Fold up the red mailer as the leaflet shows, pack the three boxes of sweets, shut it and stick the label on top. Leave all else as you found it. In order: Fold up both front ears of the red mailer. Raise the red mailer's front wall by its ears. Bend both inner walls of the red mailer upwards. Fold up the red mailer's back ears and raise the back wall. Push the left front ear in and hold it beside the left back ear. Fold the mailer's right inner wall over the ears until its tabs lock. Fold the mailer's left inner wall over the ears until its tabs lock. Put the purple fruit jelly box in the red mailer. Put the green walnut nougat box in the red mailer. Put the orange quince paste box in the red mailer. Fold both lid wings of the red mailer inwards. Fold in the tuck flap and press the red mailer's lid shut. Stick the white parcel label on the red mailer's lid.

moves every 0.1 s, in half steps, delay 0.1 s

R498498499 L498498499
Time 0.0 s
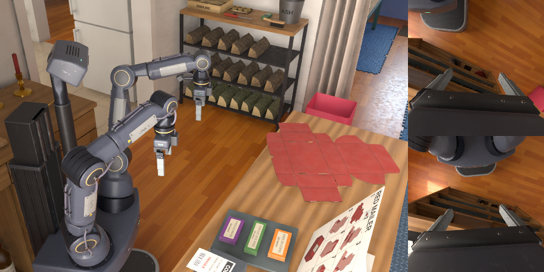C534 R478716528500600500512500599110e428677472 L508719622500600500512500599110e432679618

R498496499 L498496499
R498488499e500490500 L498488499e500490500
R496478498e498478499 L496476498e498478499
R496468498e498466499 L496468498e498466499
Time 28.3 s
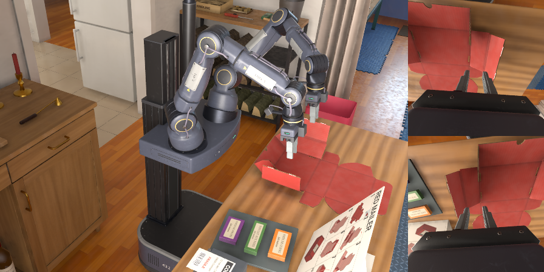C534 R591711538511599497548498588030e523627573 L626711601509599492548503588030e598642678

R568522424519498507500 L601524480495500520500
R555554438516500503500 L581554484497500516500
R535580459511500501500e568570457 L554580491497500510500
R515588483504500500500 L523588498
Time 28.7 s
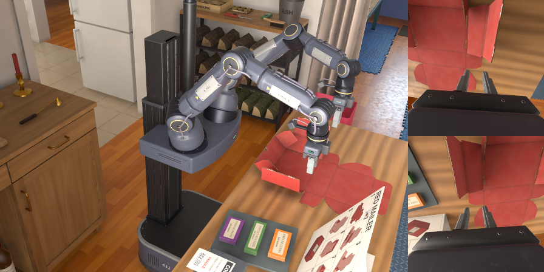C534 R605720523506599510548488587030e541642561 L646720597494599490548512587030e609656670

R502584496 L504586502
R496572503 L495572502
R496554503 L495554502e515526501
R497528501 L497528501
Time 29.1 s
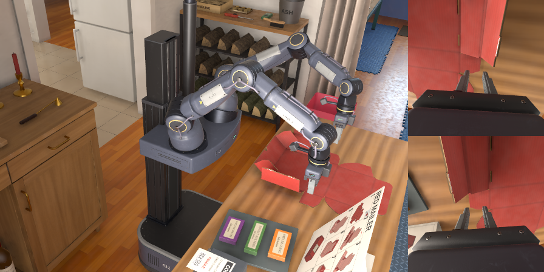C534 R606737522506599511548488587030e545647559 L647737597494599489548512587030e612662670

hold
R497498501
hold
R497500501 L499500502
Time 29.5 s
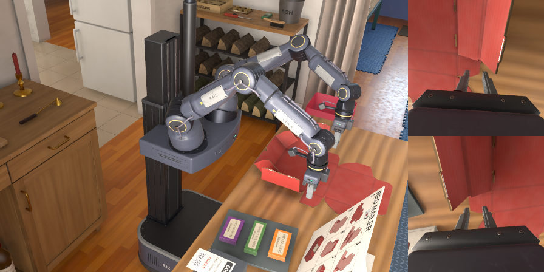C534 R606739522506599511548488587030e545648559 L647739597494599489548512587030e613663670

R498512499 L500514500
R497528496 L499528497
R498538495 L500538496
R499538497 L500538496
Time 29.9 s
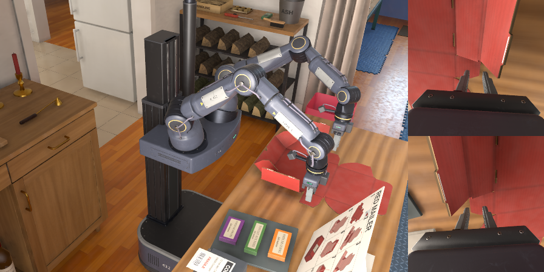C534 R605745521506599511548488587030e547650558 L647744597494599489548512587030e614665669

R498534499500500500500 L498534499500502500500
R498530504 L496528498
R502516510 L493516492500500500500
R507506517 L489504486
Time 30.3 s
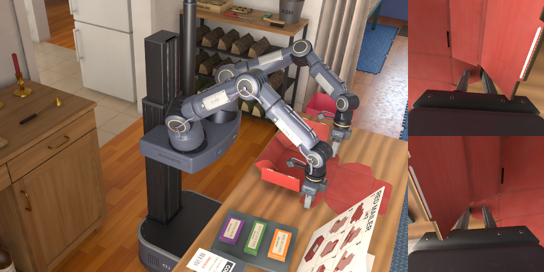C534 R606750521506599510548488587031e548652557 L647750596495599490548512587031e615668668

R507502517 L490502484
R506498516 L492498489
R503486512 L493486492
R505474513 L494474490
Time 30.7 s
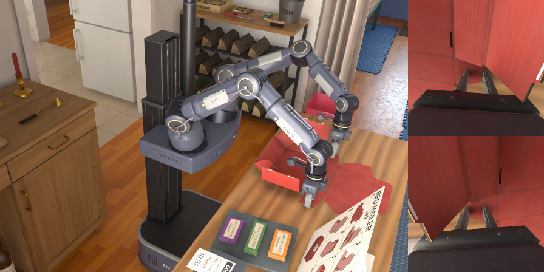C534 R606749522505599509548489587031e549652558 L647749595495599491548511587031e614667667

R506464516 L489462486
R507466517 L488464488
R498484499512500495500 L496482503488500505500
R489506481519500489500 L508506520481500511500
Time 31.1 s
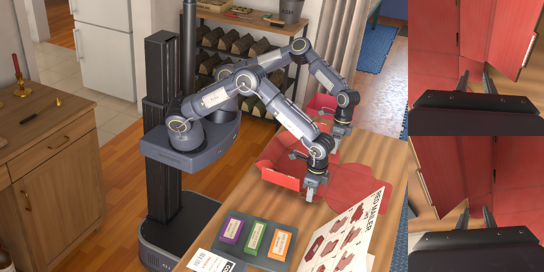C534 R607744523506599512548486587030e547650558 L646744594493599488548514587030e613665668

R486526478518500491500 L511528523482500509500e518532545
R493534492512500493500 L504536511488500505500e516534526
R503526512 L494524490494500504500
R510504525 L485502477
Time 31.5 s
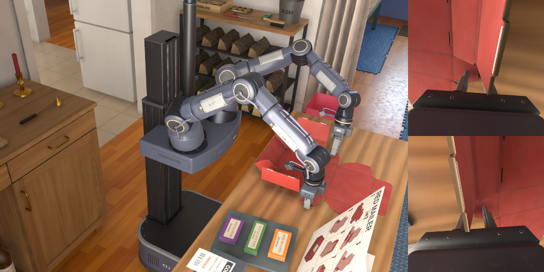C534 R605749521512597521547476585030e545653551 L648749597489597479547524585030e616670674

R514482527509498495500 L484480474491502505500
R512458521518498491500 L487458480484500510500
R514446527525500494500 L483446476482500518500
R516448535529500501500 L479448470486500524500
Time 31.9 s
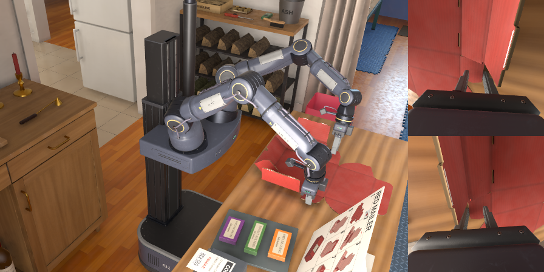C534 R607742524514594530546467582031e543652549 L646742593482594472545533583031e616670675

R518462536529500505500 L479460465489500528500
R516468530526502506500 L482466469492498525500
R518474536520502505500 L480474468495498520500
R519480538513502504500e520516510 L478480463496500513500
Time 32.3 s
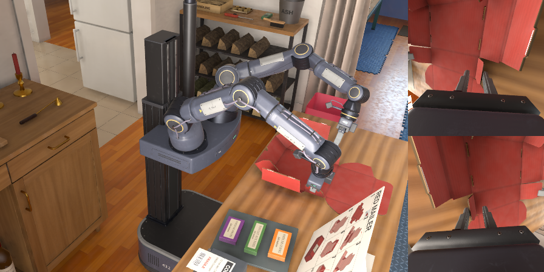C534 R612736531510588546549455575030e545656547 L642735586466588467537545581030e617674670

R520486541508502502500 L475486461496500509500
R520494541505502498500 L476494462496498505500
R520502541505500498500 L476502462495498502500
R519508538505500498500 L476508462495498502500
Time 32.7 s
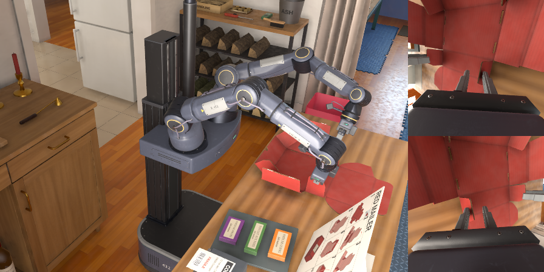C534 R616734540510585551550451572030e548657550 L637734577463585464535549580030e617675665

R518514536506502496500 L479514465495498502500e504520482
R515520534506502496500 L481520471495500502500e505524485
R513524529504500495500 L483524476494500504500e506526487
R511524523504500495500 L486524480494500504500e505524489
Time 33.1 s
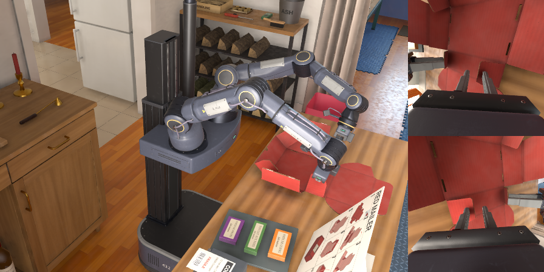C534 R620739547513583554549447569030e550658551 L633738570461583460533553578030e618679662

R507524517504502497500 L487524485495498502500e505522494
R505524513505502498500 L490524488496498503500
R503520508 L495520493496498503500
R500514504 L497512496498500499500
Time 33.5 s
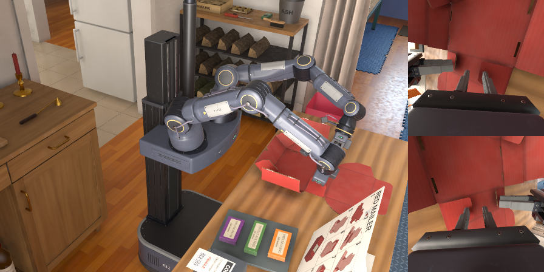C534 R622744549515581557549444567030e551661551 L632743568460581457531556577030e619683661

R496496498491498505500 L494484504510502494500
R492478489480496510500 L486456511522508486504
R486464478470494516500 L476448517519522478500
R481462466464492520490 L467464522508538475510
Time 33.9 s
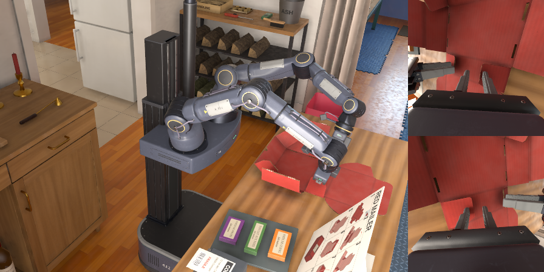C534 R620740547507589546550457575030e552659555 L629737569465589469542544579034e616675658

R475474455457490524500 L463482522497552474500
R473490447455490525482 L459492520490558475505
R483514449460492523500 L457498519486560478500e502490523
R494530457469494518500 L456502521486562478506e504494524
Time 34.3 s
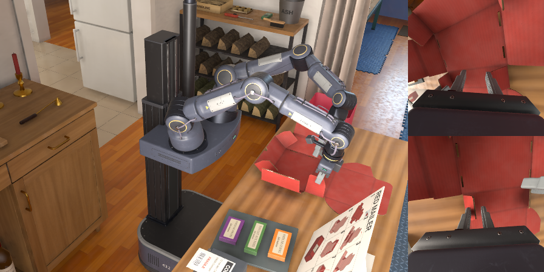C534 R616738536489598516549491587012e556659563 L621735574471593477577536552045e614669661

R498526472482498509500 L458506517487560476500e502494519
R495510487495500502488 L456510512487560476509
L454518507487560476500
R497498501500500500500 L454528504486560478508
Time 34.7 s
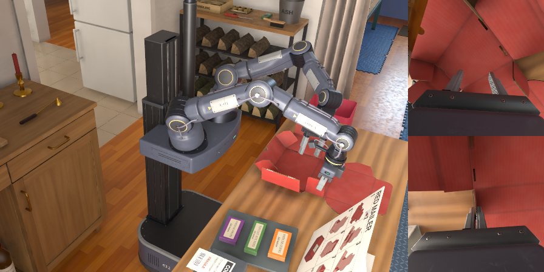C534 R616742532485598509549500587002e559662564 L612738576479596479597524509060e614667665

L453536500486562478500
L455538496486560478508
L456538494488556479500e505518489
L461534494490550480500e505518489
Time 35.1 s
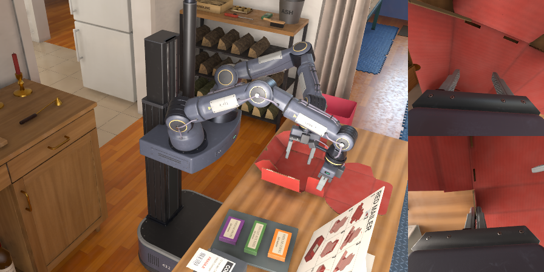C534 R616742532484598509549500587002e559663564 L603746575485596478593506464076e615669664

L475526497493530488500
L489518499
L499514502
L499514502
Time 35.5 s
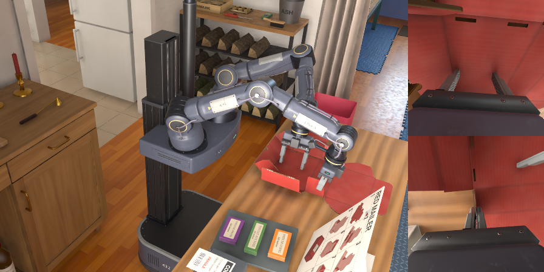C534 R616742532485598508549500587002e559663564 L599749575487596477587500451076e615671663

L499516502
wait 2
R495492502495500488500
R491484505485500475500
R485480508480500464500
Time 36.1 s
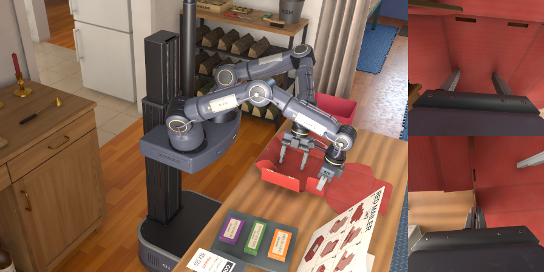C534 R616741533491599505549500587002e555655567 L599749575487596477587500451076e615671663

R481478511477500460500
R479478512476500457500e432420543
R475480515477498455500e430430539
R472484517479498461500e438446527
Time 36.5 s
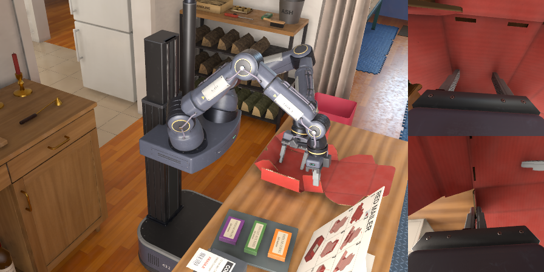C534 R612738534523596486549501587002e540637576 L599749575487596477587500451076e615671663

R469488518485498468500e446460518
R464494523493498483500e462472510 L502516501
R461500525
R459508529
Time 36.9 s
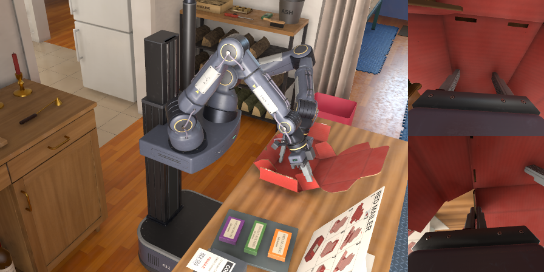C534 R606736537543587475550500587003e531630580 L599749575487596477587500450075e615671663

R461514530
R458524531
R461532530
R464538527
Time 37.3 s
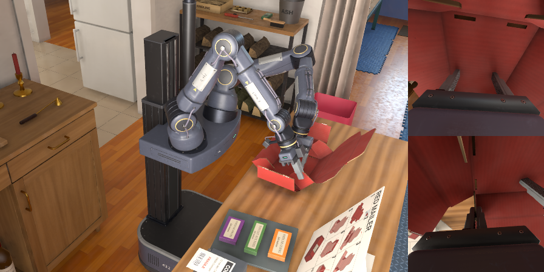C534 R599737541544586475550500587003e528628581 L599749575487597477587500450075e616671663

R471540524
R483534516
R491528509 L503510499500498500509
L503488499
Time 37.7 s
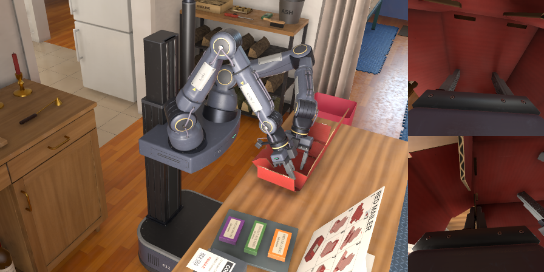C534 R594740544543587476550500587003e528628581 L599749575487597477587500450075e616671663

L501460503501498498516
R503518504 L497432519504498497500
R499516502 L495424542506498496500e483454534
L493440570512498493500e481452548
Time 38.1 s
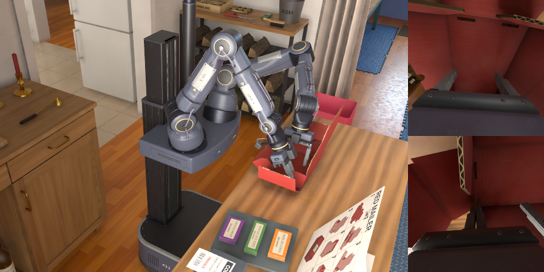C534 R594741544543587476549500587002e528628581 L599740578489597479587500451091e613664667

L494460590515500492500
L498474595515500492500
L507482590514500494500
L516488572
